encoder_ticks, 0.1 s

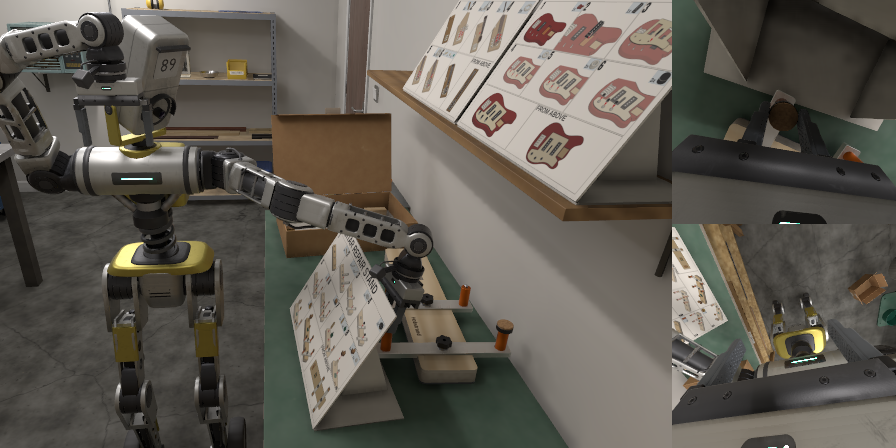R joints 157 6 -104 76 -25 103 -111, 278 22 512, 0 0 -100, 0 -100 0, 110. L joints 94 27 107 47 -99 -92 -152, 420 586 125, 4 -25 -97, -98 -18 0, 37. Torso joints 475. Base. Camera 1285 326 783, -90 14 -42, 13 99 4
3830,2118,869,2916,1766,3215,790,110,3115,2356,3270,2586,924,1005,313,37,475,0,0,2048

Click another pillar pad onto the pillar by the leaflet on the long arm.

3830,2118,869,2916,1766,3215,790,110,3114,2352,3270,2593,925,1007,309,27,475,0,0,2048
